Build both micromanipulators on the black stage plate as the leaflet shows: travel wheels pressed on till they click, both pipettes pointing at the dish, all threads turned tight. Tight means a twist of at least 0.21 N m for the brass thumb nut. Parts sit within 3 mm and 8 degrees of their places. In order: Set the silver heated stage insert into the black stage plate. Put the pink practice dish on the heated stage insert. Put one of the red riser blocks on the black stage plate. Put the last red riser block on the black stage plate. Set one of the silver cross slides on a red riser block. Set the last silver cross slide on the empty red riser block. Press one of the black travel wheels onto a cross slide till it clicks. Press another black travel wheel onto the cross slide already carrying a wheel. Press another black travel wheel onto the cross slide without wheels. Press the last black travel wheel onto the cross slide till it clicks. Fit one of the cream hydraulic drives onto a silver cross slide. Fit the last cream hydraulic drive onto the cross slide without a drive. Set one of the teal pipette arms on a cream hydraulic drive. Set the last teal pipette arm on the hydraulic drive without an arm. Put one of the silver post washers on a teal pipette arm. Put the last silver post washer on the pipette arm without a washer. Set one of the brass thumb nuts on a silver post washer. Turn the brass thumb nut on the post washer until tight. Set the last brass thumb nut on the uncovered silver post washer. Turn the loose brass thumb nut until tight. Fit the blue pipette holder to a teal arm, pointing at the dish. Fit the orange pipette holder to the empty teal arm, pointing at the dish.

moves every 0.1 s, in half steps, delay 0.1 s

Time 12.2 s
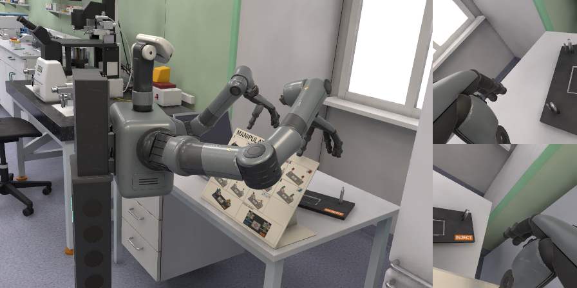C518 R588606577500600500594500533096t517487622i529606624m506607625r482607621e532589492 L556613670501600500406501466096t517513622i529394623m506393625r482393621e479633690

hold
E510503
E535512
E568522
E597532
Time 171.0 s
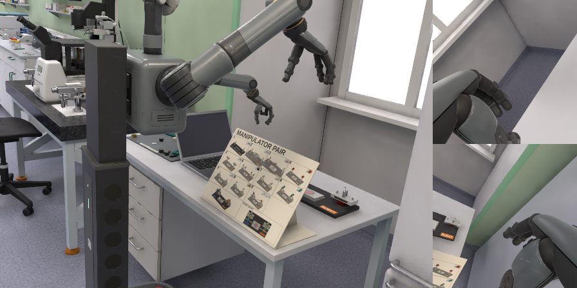C518 R567545553500600501596500529096t517487622i529606623m506607625r482607621e485547504 L561638787500600499401500486034t517478623i526428625m506428624r487460566e466574734

L391514573500522500500
L384520563499522503500
L380520551501524502500
L378520537500524500500
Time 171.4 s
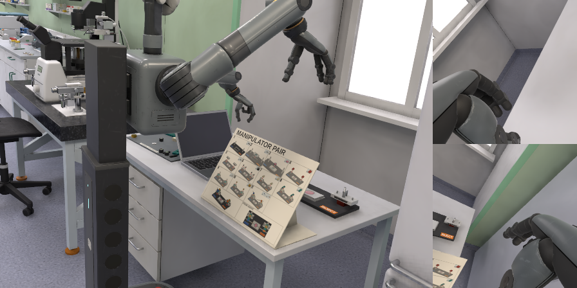C518 R566545553500600501596500529096t517487622i529606623m506607625r482607621e485547504 L537642801500600500400500503034t517478623i526428625m506428624r487460566e459575737

L373522528500522500500
L369522521498522501500
L369524510498522501500e418498515
L370524501500520500500
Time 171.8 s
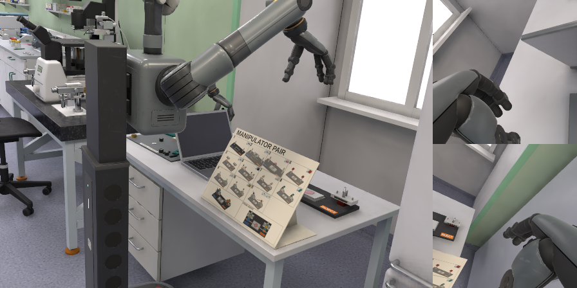C518 R566544553500600501596500529096t517487622i529606623m506607625r482607621e485547504 L513646806500600500401500517034t517478623i526428625m506428624r487460566e441576742

L368524492499520503500
L370524487499520503500
L371526480498518501500
L373526475498516501500e419478491
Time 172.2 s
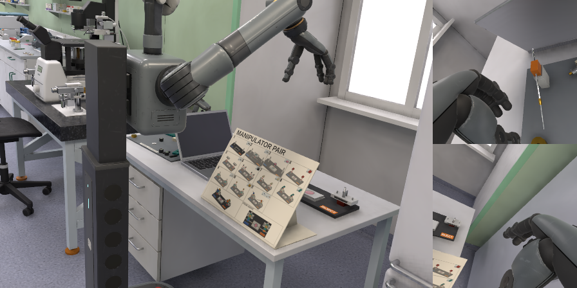C518 R566545553500600501596500529096t517487622i529606623m506607625r482607621e485547504 L481652804500600501406499533034t517478623i526428625m506428624r487460566e420575742

L372526468498514501500
L374526463498512501500
L381524459498510501500
L393522460498508501500
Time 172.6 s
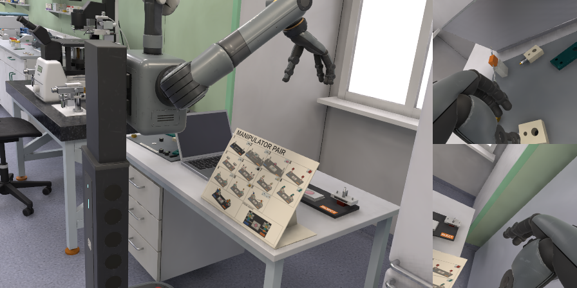C518 R566545553500600501596500529096t517487622i529606623m506607625r482607621e485547504 L457656798500600501409499541034t517478623i526428625m506428624r487460566e404568738

L416520466
L443516475
L470510486
hold
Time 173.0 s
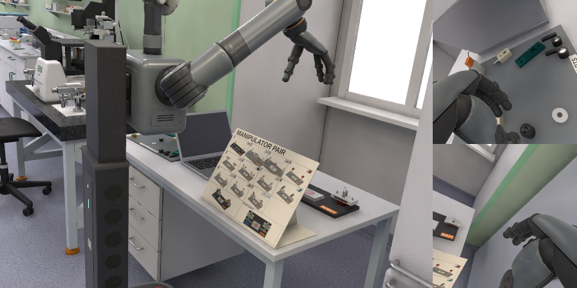C518 R566545553500600500596500529096t517487622i529606623m506607625r482607621e485547504 L441660791499600500410499543034t517478623i526428625m506428624r487460566e398563736

hold
hold
L498516501
L497530499502500499500
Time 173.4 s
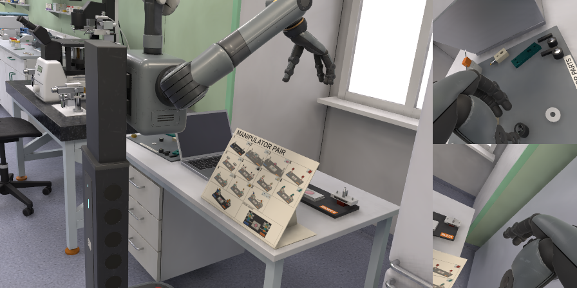C518 R566545553500600500596500529096t517487622i529606623m506607625r482607621e485547504 L441661791499600500410499543034t517478623i526428625m506428624r487460566e399565736

L499538498e508524503
L498538501t500497500i500503500m500502500
L500532500t500492500i499508500m500508500
L500522500t500488500i499512500m500512500
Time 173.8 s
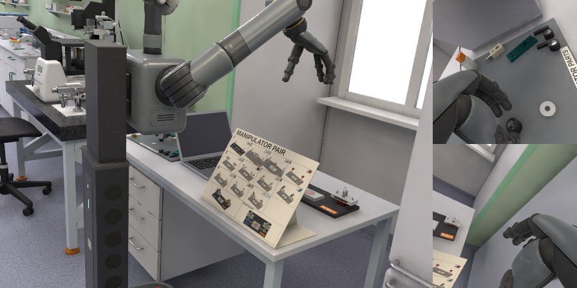C518 R566545553500600500596500529096t517487622i529606623m506607625r482607621e485547504 L440669791500600501410499543031t517477623i526430625m506429624r487460566e400571736

L500510500t500497500i500502500m500501500
Lt501484495i499508497m500507497r500500498
Lt503471488i499514495m500513494r500500497
Lt505463481i498520492m500519491r500500497
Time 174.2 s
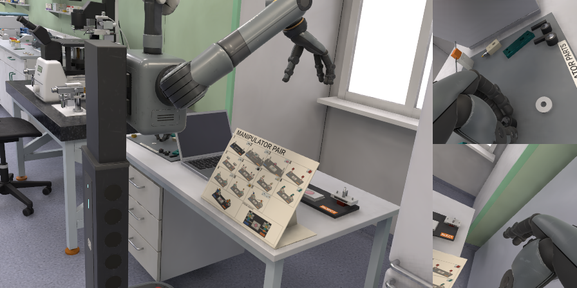C518 R566545553500600501596500529096t517487622i529606623m506607625r482607621e485547504 L440671791500600501410499543014t517467623i525437624m506436624r487460565e400572736

Lt505466482r500500497
Lt505466483i498520492m500519491r500500497
L500496500r500500497
L502476499t505468484i498519492m500518491r500500497
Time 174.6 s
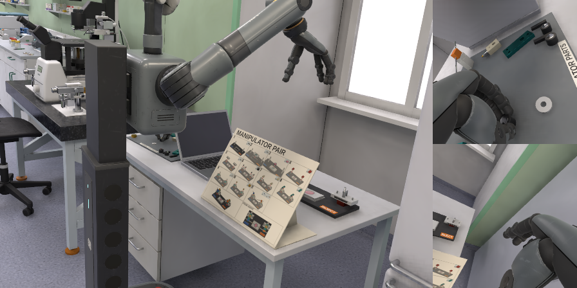C518 R566545553500600500596500529096t517487622i529606623m506607625r482607621e485547504 L440671791500600501410499543011t517465622i525439624m506437624r487460561e400571736

L504450500t505470486i499517493m500517492
L516418501t504472487i499516494m500516493r500499498
L532396497t504473488i499515494r500499498
L555386493t504474489
